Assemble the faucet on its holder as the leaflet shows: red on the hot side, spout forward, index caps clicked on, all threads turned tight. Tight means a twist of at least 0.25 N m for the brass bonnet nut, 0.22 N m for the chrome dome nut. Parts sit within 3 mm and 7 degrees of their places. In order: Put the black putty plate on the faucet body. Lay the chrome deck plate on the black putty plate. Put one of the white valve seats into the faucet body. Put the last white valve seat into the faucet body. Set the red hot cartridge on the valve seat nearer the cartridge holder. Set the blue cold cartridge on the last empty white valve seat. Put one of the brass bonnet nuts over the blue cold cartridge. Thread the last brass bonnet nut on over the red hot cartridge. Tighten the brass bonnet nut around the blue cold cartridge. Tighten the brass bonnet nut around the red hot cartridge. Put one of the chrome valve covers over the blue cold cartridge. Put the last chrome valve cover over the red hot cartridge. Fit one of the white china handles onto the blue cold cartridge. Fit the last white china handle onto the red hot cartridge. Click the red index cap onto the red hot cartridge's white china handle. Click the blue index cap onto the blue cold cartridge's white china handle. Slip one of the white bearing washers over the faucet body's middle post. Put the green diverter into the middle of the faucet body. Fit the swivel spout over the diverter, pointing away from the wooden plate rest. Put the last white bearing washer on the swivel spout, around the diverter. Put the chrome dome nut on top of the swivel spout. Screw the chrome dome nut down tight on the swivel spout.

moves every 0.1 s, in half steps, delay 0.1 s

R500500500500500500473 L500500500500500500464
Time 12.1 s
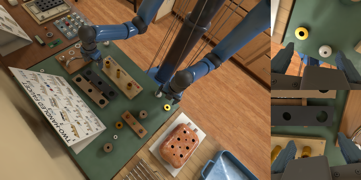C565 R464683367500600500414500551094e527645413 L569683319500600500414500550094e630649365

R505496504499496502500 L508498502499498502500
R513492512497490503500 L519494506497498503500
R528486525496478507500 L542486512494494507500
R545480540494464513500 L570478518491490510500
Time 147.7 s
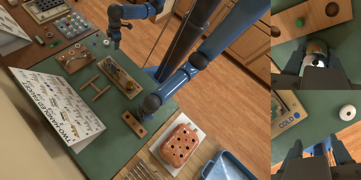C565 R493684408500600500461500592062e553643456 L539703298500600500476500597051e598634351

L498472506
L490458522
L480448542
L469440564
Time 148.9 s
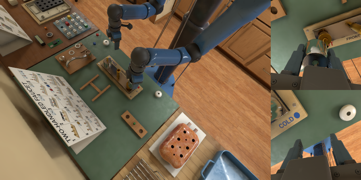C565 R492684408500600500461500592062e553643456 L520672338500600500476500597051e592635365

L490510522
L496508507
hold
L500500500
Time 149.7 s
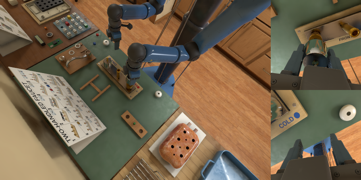C565 R492684408500600500461500592062e553643457 L518674341500600501476499597051e592635366

L502546499
L502560501
L500568500
L500566500
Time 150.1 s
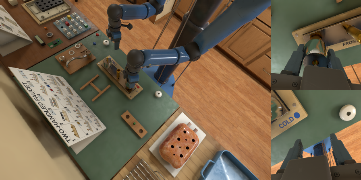C565 R493684408500600500461500592062e553643457 L518687341500600501476499597051e593636367

L500550500
L502530501
L502512501
L500502500
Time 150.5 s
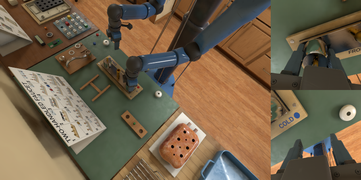C565 R492684408500600500461500592062e553643457 L518695341500600501476499597051e594636367

hold
hold
L499500502500500500514
hold
hold
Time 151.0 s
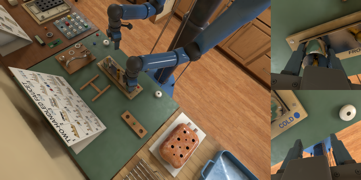C565 R493684408500600500461500592062e553643457 L518695341500600500476500597056e594636367

hold
hold
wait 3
R490504514 L500486500
R475512530 L500470500
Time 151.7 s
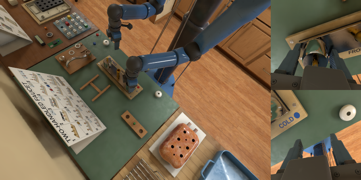C565 R492684408500600500461500592062e553643457 L518695341500600501476499597065e594636367

R453522555 L500454500
R437528574 L504444499500500500497
R440526570 L515454498
R453522555 L532474497
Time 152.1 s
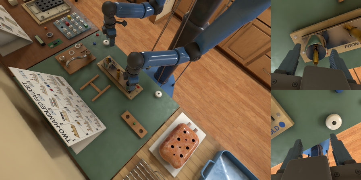C565 R481689421501600500461500592062e551643456 L519684341499600500476499597065e595636367

R472524533 L560494492501502498500
R490526514 L587508487
R499516504 L606518485
L614522481
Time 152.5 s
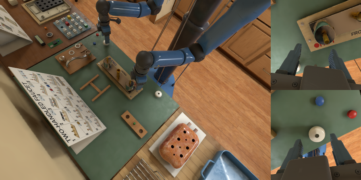C565 R476694427501600500461500592062e550643455 L534684339500600501477499597062e609641370

L614524481
R500500500 L607524483498498499500
L587524486
L563524489
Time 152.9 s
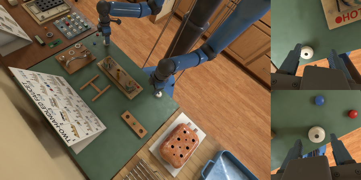C565 R476694427500600500461500592062e550643455 L558689335499600500476500597062e626643378

L538526492
L518524497
L506516500
hold
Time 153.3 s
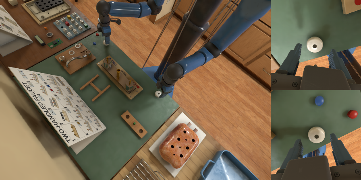C565 R476694427500600500461500592062e550643455 L565694334500600500476500597062e630643380

hold
hold
R499510502
R499522504
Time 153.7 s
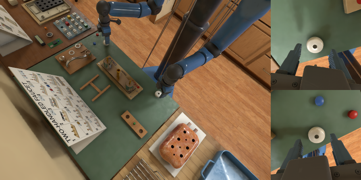C565 R476695427500600500461500592062e550643455 L565694334500600500476500597062e630643380

R499534502
R499542502
R500536500
R500522500
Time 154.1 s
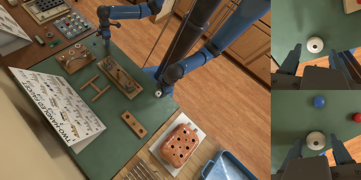C565 R476703427500600500461500592062e551643455 L565694334500600500476500597062e630643380

R500510500
hold
hold
R502500501500500500470
hold
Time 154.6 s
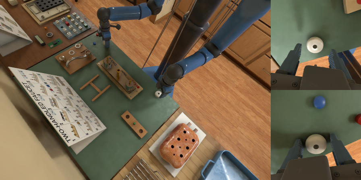C565 R476705428500600500461500592062e551643456 L565694334500600500476500597062e630643380

hold
hold
R500498500
hold
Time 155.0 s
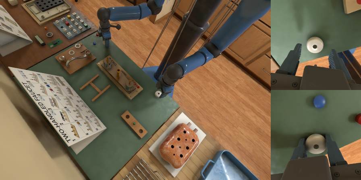C565 R476705428500600500461500592043e551643456 L565694334500600500476500597062e630643380

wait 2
R499484498
R501468490
R504454466498500501500
R507444440
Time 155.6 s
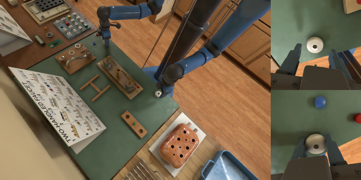C565 R476700426500600500461500592043e550643455 L565694334500600500476500597062e630643380

R512436414498500501500
R515432398495500503500
R514428392495500503500
R513428391495500503500
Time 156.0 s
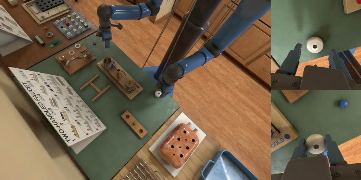C565 R479686406497600498461501592043e544643450 L565694334500600500476500597062e630643380

R514436392
R515450396
R513470418501500496500
R510488443504500495500
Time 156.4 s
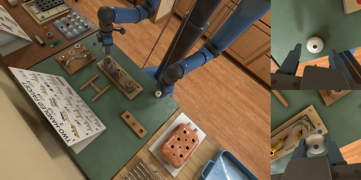C565 R482673383496600497461502592043e536640439 L565694334500600500476500597062e630643380

R507500469503500497500
R504504487502500499500 L500498500
R501504496501500498500
R500504500
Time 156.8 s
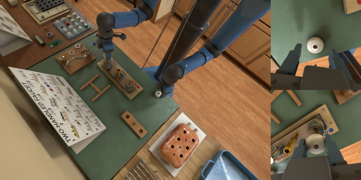C565 R483673377499600499461500592043e534639435 L565694333500600500476500597062e630643380

hold
hold
hold
R502506501
R502514501502500499500
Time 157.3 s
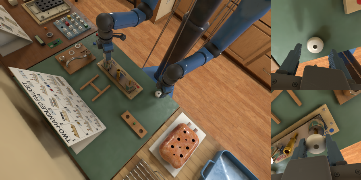C565 R483674377499600499461501592043e534639435 L565694333500600500476500597062e630643380

R502516501
R500514500
hold
hold
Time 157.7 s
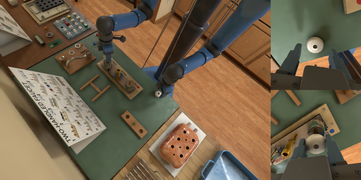C565 R483678377500600500461500592043e534639435 L565694333500600500476500597062e630643380

hold
hold
hold
R500516500
R500532500
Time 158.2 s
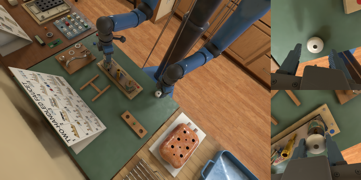C565 R483679377500600500461500592043e535639435 L565694333500600500476500597062e630643380

R500534500
R500524500
R500512500
hold
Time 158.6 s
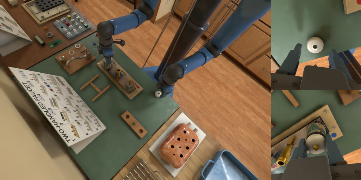C565 R483685377500600500461500592043e535639436 L565694333500600500476500597062e630643380

R502500501
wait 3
R500498500500500500517
hold
hold
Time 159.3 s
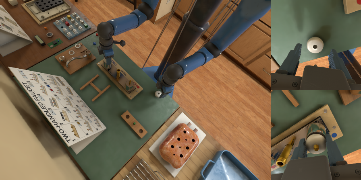C565 R483685377500600500461500592043e535639436 L565694333500600500476500597062e630643380

hold
R499500502
hold
R500500500
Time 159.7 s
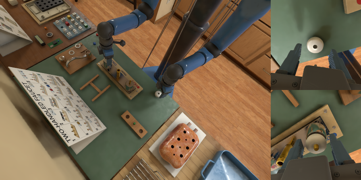C565 R483685377500600500461500592060e535640436 L565694333500600500476500597062e630643380

hold
hold
L502510499
L502522499
L502536499
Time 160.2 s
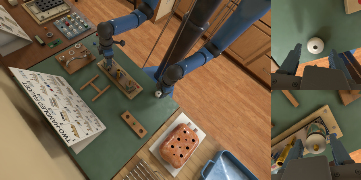C565 R483685377500600500461500592060e535639436 L565697333500600500476500597062e630643380

L500542500
L502536501
L500522500
L500510500
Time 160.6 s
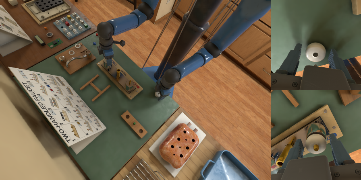C565 R483685377500600500461500592060e535639436 L566704333500600500476500597062e630643380

hold
hold
L500500500500500500470
hold
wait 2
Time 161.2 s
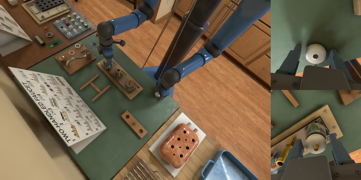C565 R483685377500600500461500592060e535639436 L565705333500600500476500597061e630643380

hold
hold
hold
hold
R500484500 L498484501
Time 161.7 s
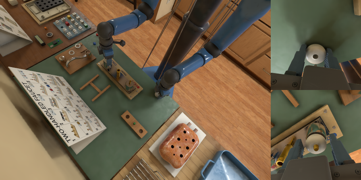C565 R483685377500600500461500592060e535639436 L565705333500600500476500597042e630643380

R499470502 L491466502
R498460508498500501500 L470452504
R493460519496500501478 L443444509
R483468543494500500500 L419436512500500500500
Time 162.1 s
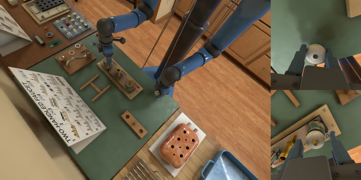C565 R483678378499600499461501592060e535640437 L561697334500600500476500597042e626643377

R474480568492500500500 L402432516
R468500591 L396428516
R463516606 L396426516499500502500
R462530610 L399436517
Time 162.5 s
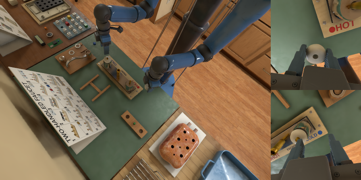C565 R477675395500600494461505592041e538642446 L539682337500600499476501597042e607641370

R462536610504500499500 L405448519
R462540610506500500500 L425470516502500499500
R460538609506500502500 L447488510
R462536610506500502500 L470502504
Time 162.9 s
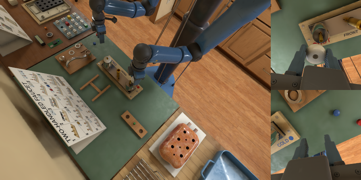C565 R468683419500600496461504592038e540642452 L521673340501600500476500597042e592635366

R463534608 L489506503500500500500
R469534595504500499500 L497506503
R474534576
R482532547504500501500
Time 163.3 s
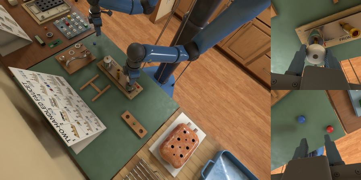C565 R461691440501600498461502592038e539642454 L518674341501600500476500597042e591635366

R491528523
R496516507
R499504502502500501500
R500500500
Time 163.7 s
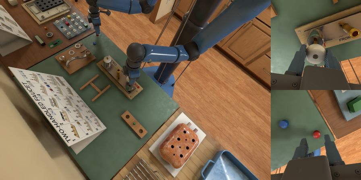C565 R459696445500600499461501592038e538642455 L518674341501600500476500597042e591635366

hold
hold
L500500500
L500504500
L502510499
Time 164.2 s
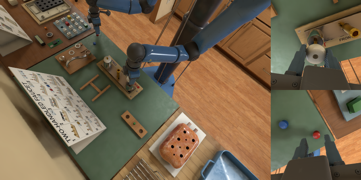C565 R459696445500600500461500592038e538642455 L518674341501600500476500597042e591635366

L504516499
L502516501
L500510500
hold
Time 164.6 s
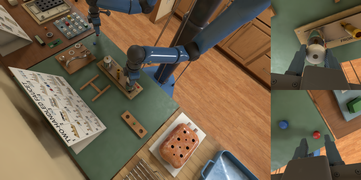C565 R459696445500600500461500592038e538642455 L518677341501600500476500597042e592635366

hold
hold
L500516500
L500532500
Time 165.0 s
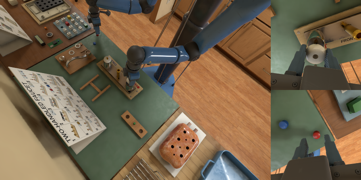C565 R459696445500600500461500592038e538642455 L518679341501600500476500597042e592635366

L502534501
L502526501
hold
L500502500
